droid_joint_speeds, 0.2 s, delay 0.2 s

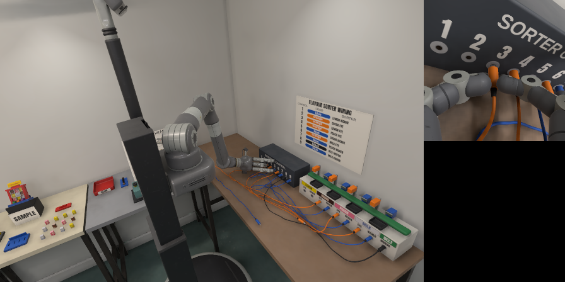R joints -50 82 -9 101 85 -75 88, 622 182 44, 90 -30 -33, -12 -88 47, 5, tips 0 -16 158, 30 95 176, 0 13 160, -30 94 176. Torso joints 924. Base. Camera -148 -779 882, 36 82 -45, 88 -46 -14

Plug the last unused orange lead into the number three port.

[0.09, -0.14, 0.10, 0.07, -0.02, 0.22, -0.26, 0.91, 0.000, -0.008, 0.000, 0.000, 0.020, -0.010, 0.000, 0.013, 0.001, 0.000, 0.022, -0.010, 0.000, 0.000, 0.000, 0.00]
